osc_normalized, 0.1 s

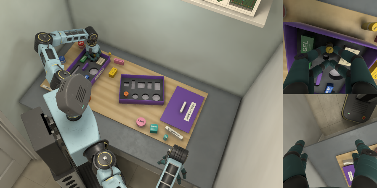R 352 -369 219, 0 0 -100, -25 97 0, 112, tips 19 -66 131, 19 66 131, -19 66 131, -19 -66 131. L 354 551 60, -3 -1 -100, 73 -69 -2, 12, tips 18 13 130, 19 -15 131, -19 -6 128, -19 6 128. Base. Camera -3 -600 1555, 28 43 -86, 87 -50 3

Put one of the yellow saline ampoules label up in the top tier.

[0.000, 0.000, 0.000, 0.000, 0.000, 0.000, -1.00, 0.000, 0.000, 0.000, 0.000, 0.000, 0.000, 0.000, 0.000, 0.000, 0.000, 0.000, 0.000, 0.000, 0.000, 0.000, 0.000, 0.000, 0.000, 1.00, 0.000, 0.022, 0.010, 0.000, -0.028, 0.012, 0.000, -0.016, 0.009, 0.000, 0.011, 0.007, 0.000, 0.000, 0.000]
